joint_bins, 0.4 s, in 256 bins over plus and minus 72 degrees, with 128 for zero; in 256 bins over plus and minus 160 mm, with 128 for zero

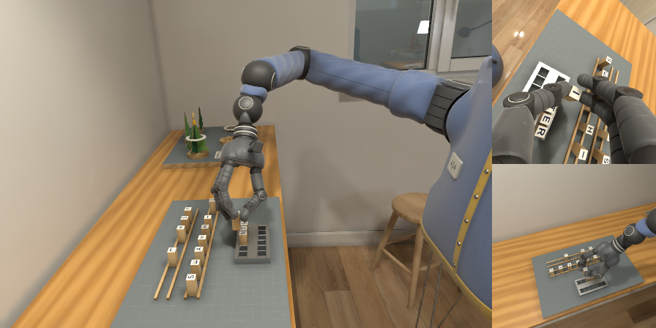R joints 105 52 -94 127 -50 13 148, 640 -29 130, 11 64 -76, 88 30 38, 10, tips 0 -17 177, 15 14 178, -15 17 178. Torso joints 489. Base. Camera 558 710 543, 7 -93 -37, -100 -5 -6

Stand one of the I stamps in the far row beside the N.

123 127 127 130 130 121 127 0 128 128 128 128 128 128 128 128 128 128 128 128 128
